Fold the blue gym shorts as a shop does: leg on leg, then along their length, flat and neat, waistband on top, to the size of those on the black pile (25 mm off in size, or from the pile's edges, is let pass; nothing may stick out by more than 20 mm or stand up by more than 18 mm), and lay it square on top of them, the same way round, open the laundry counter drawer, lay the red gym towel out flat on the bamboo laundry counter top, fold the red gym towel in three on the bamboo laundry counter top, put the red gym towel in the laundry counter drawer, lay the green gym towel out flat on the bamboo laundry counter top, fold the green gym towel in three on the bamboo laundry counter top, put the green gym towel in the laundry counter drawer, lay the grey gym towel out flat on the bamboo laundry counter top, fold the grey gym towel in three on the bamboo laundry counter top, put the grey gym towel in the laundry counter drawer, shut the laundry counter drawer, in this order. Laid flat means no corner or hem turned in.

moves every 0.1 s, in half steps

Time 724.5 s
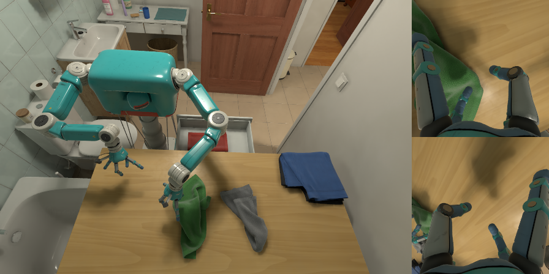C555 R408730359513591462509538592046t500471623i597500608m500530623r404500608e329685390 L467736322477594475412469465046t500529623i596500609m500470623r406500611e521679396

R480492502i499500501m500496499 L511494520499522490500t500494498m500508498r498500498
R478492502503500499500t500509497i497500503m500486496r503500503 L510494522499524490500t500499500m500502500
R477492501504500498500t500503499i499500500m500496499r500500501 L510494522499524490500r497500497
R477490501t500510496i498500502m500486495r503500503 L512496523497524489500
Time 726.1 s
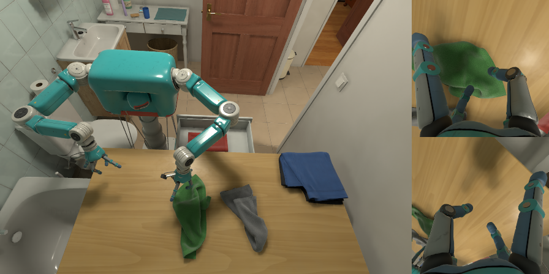C555 R383726359518593467515530594040t500473623i594500610m500527623r406500610e304683399 L480734342492598481411502546039t500527623i596500609m500474623r406500611e534672405

R465492501506502490500 L519500531500532491500
R465492501505504487500 L521500532501532494500
R465492501507504488500 L521502532501532494500
R463494500506504490500r497500497 L521502532502532492500
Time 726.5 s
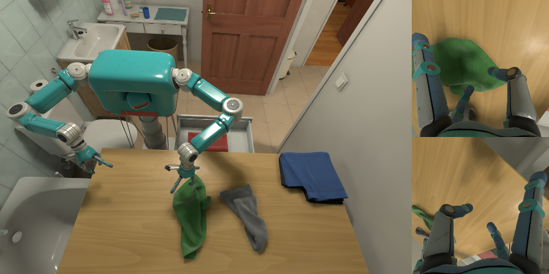C555 R376724358526592472520524595040t500473623i594500610m500527623r406500610e296684404 L484735349493598483425506566039t500527623i596500609m500474623r406500611e538671410

R464494498506504490500 L522504533502530492500
R463494500507502488500 L521506532501530494500
R463492500507502488500 L520508530501532494500
R463494500506504490500 L520508530502532492500
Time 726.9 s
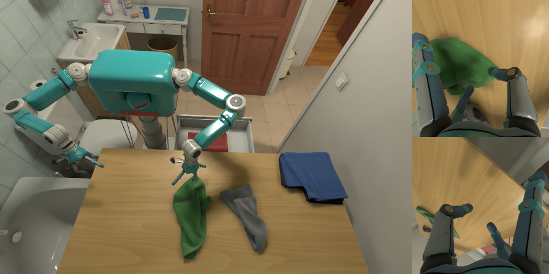C555 R368723358533591476524517596040t500473623i594500610m500527623r405500610e289684410 L489737356495599486444509582039t500527623i596500609m500474623r406500611e542670414

R463494500506504490500 L519508527502530492500
R461494501506502490500 L517508526501528494500
R461494501506502490500 L513510521501528494500
R462492499506504490500 L512510519501528494500
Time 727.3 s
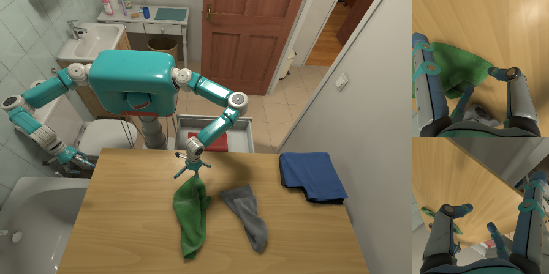C555 R360723358540589479527511596040t500473623i594500610m500527623r405500610e283684416 L493740361497599488464510593039t500527623i596500609m500474623r406500611e544670418

R462494499505504491500 L510510515501528494500
R463494500503502490500 L509510512501526494500
R461494501507500488500 L507510508501524494500
R460494498509498484500e489502515 L503510506502520497500e499498497
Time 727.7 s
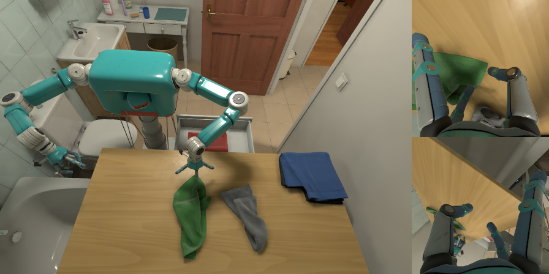C555 R351722357547586482529504596040t500473623i594500610m500527623r405500610e278684421 L495742364500599489484511598039t500527623i596500609m500474623r406500611e545670419

R460496498513496482500 L502514504501516498500
R459494500513496482500 L503516502501514498500
R461494501511496481500 L502518504501514498500
R461496501510496483500 L500518504501512498500
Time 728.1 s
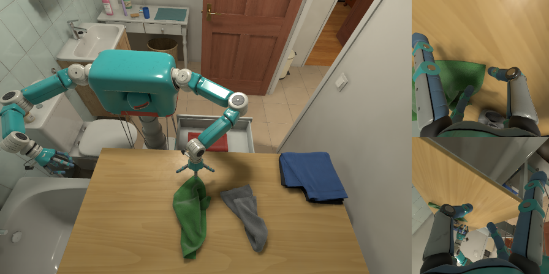C555 R343721357559580491526491596040t500473623i594500610m500527623r405500610e276686425 L495746364500600490496510599039t500527623i596500609m500474623r406500611e545671418

R462496499511496485500 L501516503501510498500
R468496500510496487500 L502514501500510500500
R482496499505496491500 L502508501500506500500
hold
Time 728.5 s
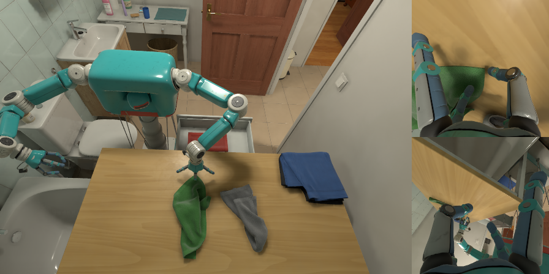C555 R336720356567574498522483596040t500473623i594500610m500527623r405500610e276688426 L495750364500600491503509600039t500527623i596500609m500474623r406500611e545673418

hold
hold
L499504502
L498510503
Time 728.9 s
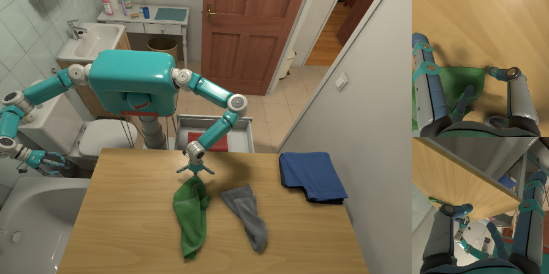C555 R336720356567574498522483596040t500473623i594500610m500527623r405500610e276688426 L495751364500600491503509600039t500527623i596500609m500474623r406500611e545673418

L500512504
L500514504
L498514503
L499510502
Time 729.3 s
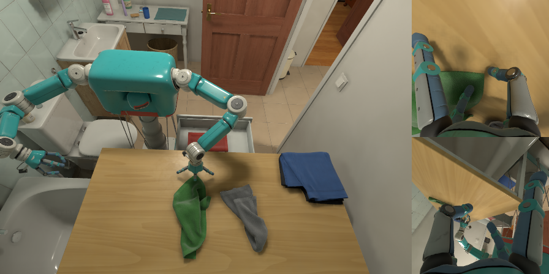C555 R336720356567574498522483596040t500473623i594500610m500527623r405500610e276688426 L495754365500600491503509600039t500527623i596500609m500474623r406500611e544675417

L499504502
hold
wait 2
L502498501
L502502501
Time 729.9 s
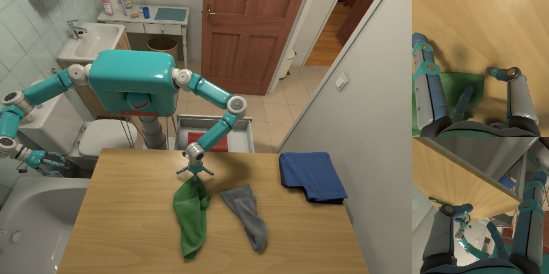C555 R336720356567574498522483596040t500473623i594500610m500527623r405500610e276688426 L495755365500600491503509600039t500527623i596500609m500474623r406500611e544675417

L502504501
L499504502
L499504502
L500504500
L500504500
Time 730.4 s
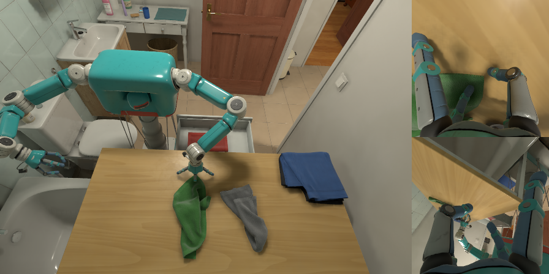C555 R336720356567574498522483596040t500473623i594500610m500527623r405500610e276688426 L495756365500600491503509600039t500526623i596500609m500474623r406500611e544676417

L500504500500500500500t500501501
hold
hold
Lt500502501
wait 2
Lt500496500m500504500r497500498
L500502500
Lm500504500
